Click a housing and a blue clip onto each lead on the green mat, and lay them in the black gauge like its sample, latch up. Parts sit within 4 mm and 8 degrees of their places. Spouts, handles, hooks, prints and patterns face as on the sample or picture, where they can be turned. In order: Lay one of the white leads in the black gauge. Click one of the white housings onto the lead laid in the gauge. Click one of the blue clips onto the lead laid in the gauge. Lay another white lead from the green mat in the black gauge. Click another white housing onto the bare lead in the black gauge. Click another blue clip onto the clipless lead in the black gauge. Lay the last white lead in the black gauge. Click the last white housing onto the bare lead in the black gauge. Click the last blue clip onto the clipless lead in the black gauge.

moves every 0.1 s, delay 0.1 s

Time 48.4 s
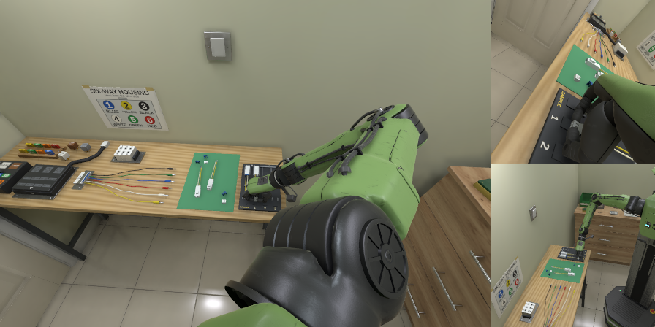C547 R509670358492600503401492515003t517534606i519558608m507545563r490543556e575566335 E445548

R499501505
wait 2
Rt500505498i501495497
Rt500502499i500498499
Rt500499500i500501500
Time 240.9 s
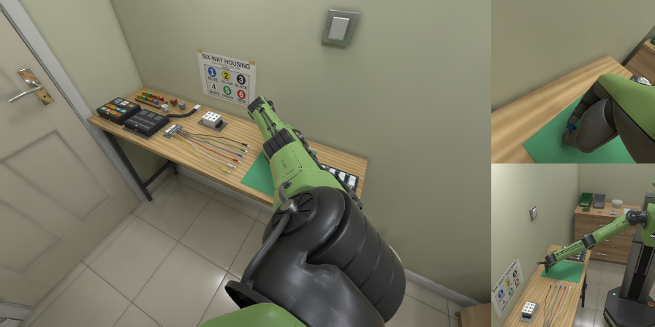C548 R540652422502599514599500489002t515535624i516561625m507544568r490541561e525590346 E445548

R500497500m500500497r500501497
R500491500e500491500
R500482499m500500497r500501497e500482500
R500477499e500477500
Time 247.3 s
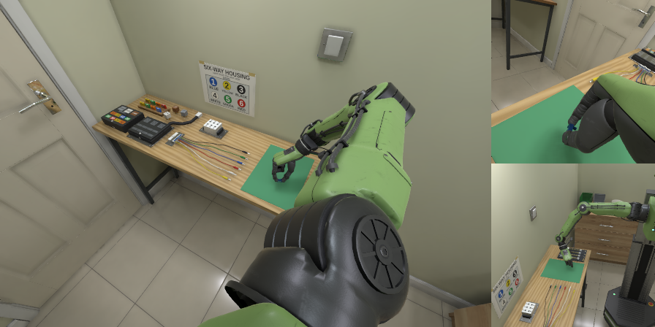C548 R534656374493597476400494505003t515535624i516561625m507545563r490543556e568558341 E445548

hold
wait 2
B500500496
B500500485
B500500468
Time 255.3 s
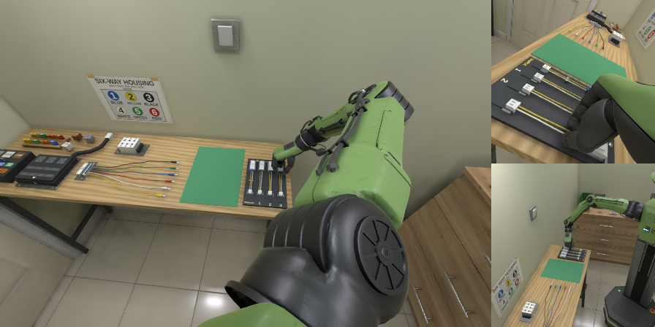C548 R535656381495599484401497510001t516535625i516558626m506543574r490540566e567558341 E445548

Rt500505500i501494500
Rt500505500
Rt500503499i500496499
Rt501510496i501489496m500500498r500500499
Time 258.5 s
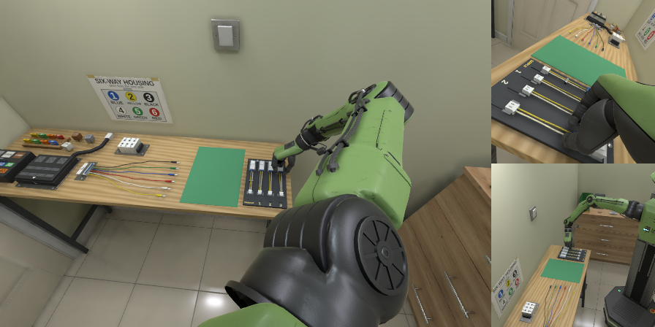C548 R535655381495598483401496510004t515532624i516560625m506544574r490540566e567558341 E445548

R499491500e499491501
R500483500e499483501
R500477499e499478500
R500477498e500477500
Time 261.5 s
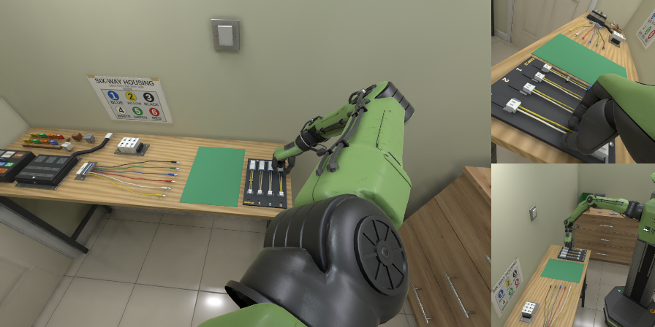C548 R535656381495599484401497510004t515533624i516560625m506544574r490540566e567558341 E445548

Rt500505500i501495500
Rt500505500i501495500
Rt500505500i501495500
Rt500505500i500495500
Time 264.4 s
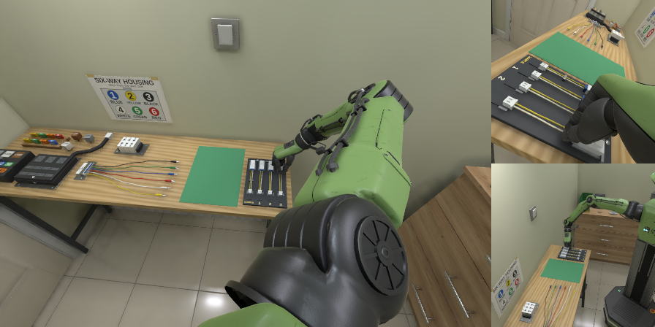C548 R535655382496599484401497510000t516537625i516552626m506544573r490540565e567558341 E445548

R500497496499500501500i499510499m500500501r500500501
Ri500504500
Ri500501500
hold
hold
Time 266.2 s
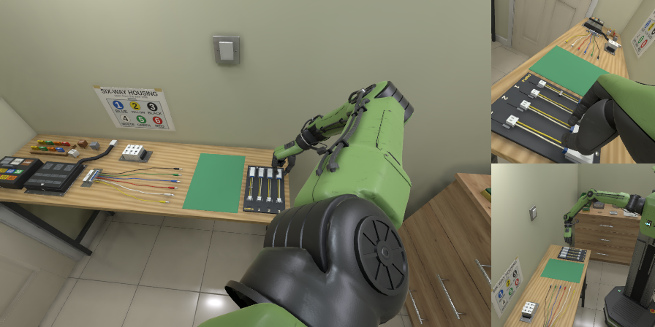C548 R535655381494598483401496510005t516532624i516561626m506544574r490540566e567558341 E445548

R507494497497498501500t500482500i500519500
R512490495495497503500t500480500i500521500
R517486493493497504500
R519483492492497504500
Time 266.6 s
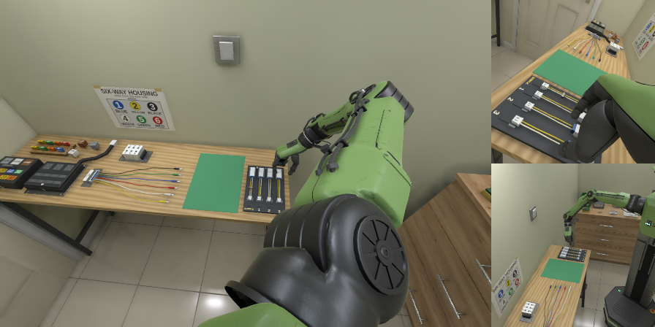C548 R539652380492597478400494507034t515514624i515581626m506544574r490540566e568558341 E445548

R518483491492496504500i500501500
R515485491494497503500
R512488493495498502500
R507493496497498502500
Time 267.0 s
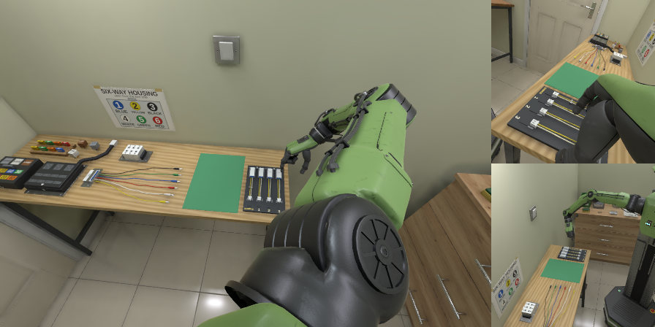C548 R546646376489594468401489503039t515509624i515584626m506544574r490540566e569559340 E445548

R503497498
hold
hold
hold
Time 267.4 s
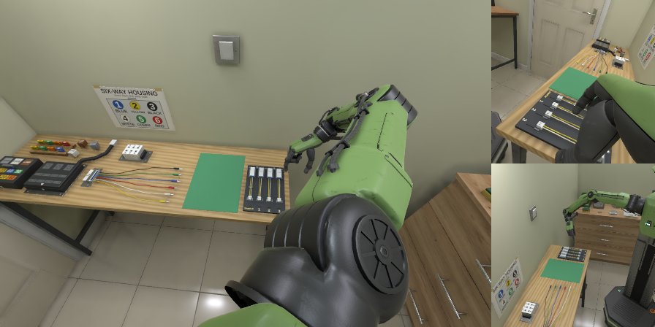C548 R547644375488593466401487502039t515509624i515584626m506544574r490540566e569559340 E445548

hold
hold
hold
hold
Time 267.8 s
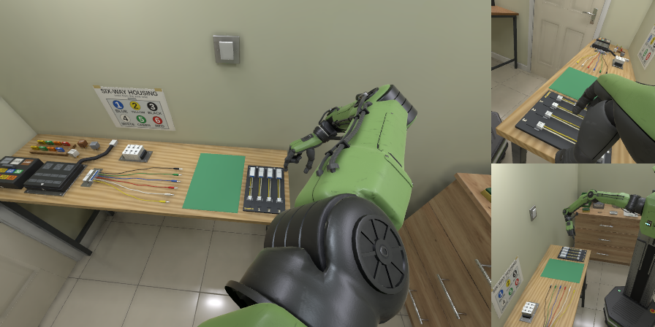C548 R547644376488593466401488502039t515509624i515584626m506544574r490540566e569559340 E445548

hold
hold
hold
hold
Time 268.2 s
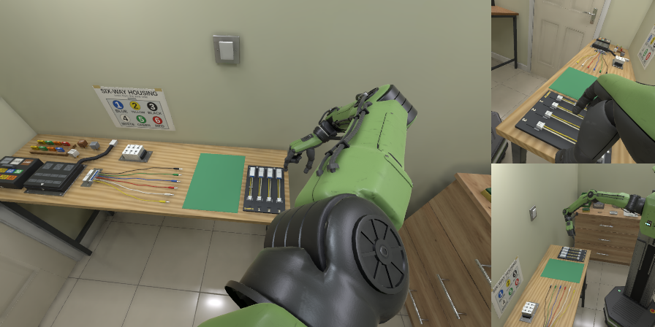C548 R547644376488593466401488502039t515509624i515584626m506544574r490540566e569559340 E445548

done
